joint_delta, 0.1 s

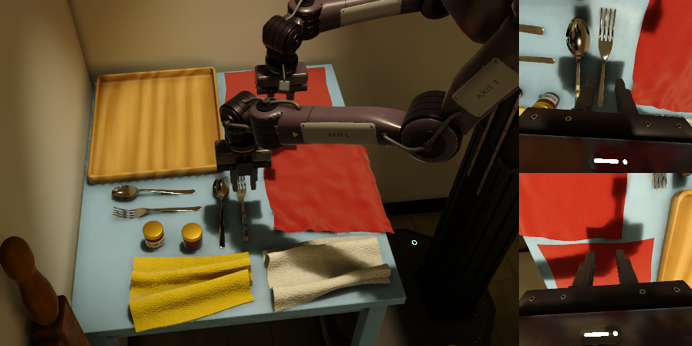R joints -10 3 -3 98 -41 -87 -46, 380 -172 121, 0 0 -100, 100 0 0, 30. L joints 20 -6 -29 56 -20 -76 -42, 482 3 79, 0 0 -100, -100 1 0, 28. Torso joints 944. Base. Camera 549 809 1039, -8 -65 -75, -99 12 0

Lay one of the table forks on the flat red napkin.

R499497505501497499498497 L518495489446512537496496 B500500500
